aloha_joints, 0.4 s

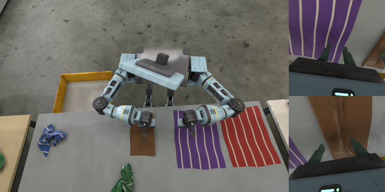R joints 127 27 -85 109 95 -95 77, 460 -76 873, -1 0 -100, 9 -100 0, 84. L joints 127 43 -78 118 99 -101 82, 447 177 909, -1 0 -100, 11 -99 0, 39. Torso joints 300. Base. Camera 767 -11 2000, -44 -9 -89, -10 99 -5
[2.216, 0.758, -1.368, 2.052, 1.723, -1.766, 1.424, 0.36, 2.213, 0.469, -1.485, 1.899, 1.660, -1.657, 1.343, 0.76, 0.300, 0.000, 0.000, 0.000]

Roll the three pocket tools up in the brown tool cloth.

[2.199, 0.955, -1.328, 2.207, 1.761, -1.782, 1.387, 0.36, 2.188, 0.423, -1.506, 1.836, 1.621, -1.641, 1.323, 0.76, 0.299, 0.000, 0.000, 0.000]
